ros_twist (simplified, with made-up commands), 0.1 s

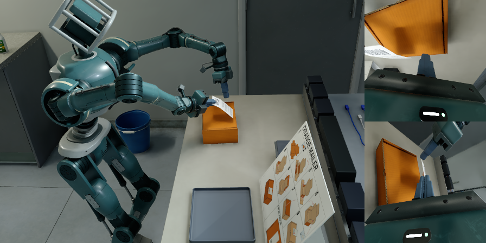R 509 136 170, 46 81 -35, 48 11 87, 0. L 543 263 139, 19 -17 -97, 20 97 -13, 0. Base. Camera 887 -1274 1001, -29 79 -53, 95 29 -9

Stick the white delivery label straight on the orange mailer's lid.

right_twist: {linear: {x: -0.005, y: 0.016, z: -0.016}, angular: {x: 0.05, y: 0.01, z: 0.09}}
right_gripper: {position: 0.000}
left_twist: {linear: {x: 0.000, y: 0.000, z: 0.000}, angular: {x: 0.00, y: 0.00, z: 0.00}}
left_gripper: {position: 0.000}
cmd_vel: {linear: {x: 0.000, y: 0.000}, angular: {z: 0.00}}
